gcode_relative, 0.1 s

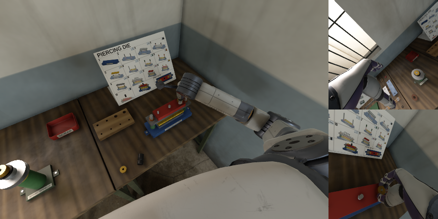R 502 -286 987, 2 1 -100, 86 -51 2, 19, tips 15 29 124, 25 63 126, 6 64 125, -10 42 56, -22 42 51. L 358 515 1380, 0 0 -100, -100 0 0, 96, tips 15 12 123, 21 -106 124, 4 -106 125, -13 -107 122, -28 -104 102. Base. Head -24 53. Camera 118 -29 1514, 55 -24 -80, -41 -91 0

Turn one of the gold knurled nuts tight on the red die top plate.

T1 G91 G1 X-0.7 Y0.5 Z1.0 A0.0 B0.0 C5.1 S21.2
T1 M100 (thumb) 0.0 -3.2 0.1
T1 M100 (index) 0.0 3.1 0.1
T1 M100 (middle) 0.0 3.0 0.0
T1 M100 (ring) 0.0 -1.8 -0.1
